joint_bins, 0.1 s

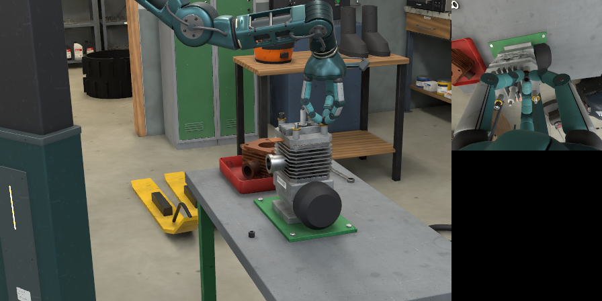R joints 66 44 55 39 -89 106, 359 -470 260, 0 0 -100, -98 -19 0, 10, tips 0 -14 150, 11 6 150, -11 6 151. Torso joints 828. Base. Camera -1030 -1163 664, 78 55 -30, 57 -82 -3

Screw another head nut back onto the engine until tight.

125 120 143 110 144 169 0 128 128 128 128 128 128 128 128 128 128 128 128 128
